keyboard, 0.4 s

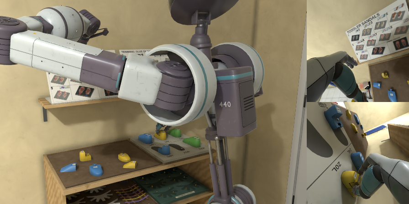R 53 619 1870, -29 83 48, -87 -2 -49, 20, tips 21 29 153, 23 84 155, 9 56 78. L -348 168 1350, 0 100 0, 77 0 -64, 119, tips 22 14 152, 30 -130 154, 6 -130 154. Camera 688, 0 22 98, 100 0 0

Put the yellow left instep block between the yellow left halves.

R> d1 f6 x15
